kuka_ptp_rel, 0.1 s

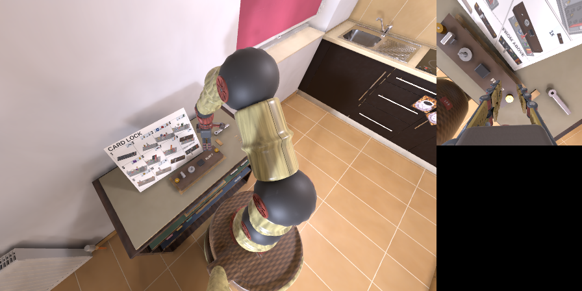R joints 5 5 38 102 2 36 -69, 507 -36 124, 0 2 -100, 89 -46 -1, 37. Torso joints 257. Base. Camera 38 158 905, 47 -26 -84, -49 -87 0

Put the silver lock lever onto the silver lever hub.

PTP_REL {A1 1.37, A2 1.82, A3 -0.38, A4 -1.96, A5 -0.29, A6 0.61, A7 -5.20}
